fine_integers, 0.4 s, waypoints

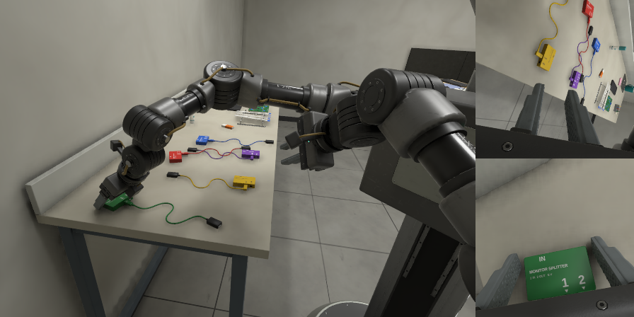R 659 -583 17, 30 -57 -76, -88 -47 0, 84. L 324 -273 195, -7 -78 -63, -34 -57 75, 26. Camera 755 105 454, -54 -71 -44, -81 59 5
65851,-58250,1696,22759,-13651,8370,8376,32376,-27275,19527,22078,-4243,1038,2604

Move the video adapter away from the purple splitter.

63756,-56303,5836,22338,-13135,9256,8376,32361,-27291,19477,22080,-4244,1042,2604
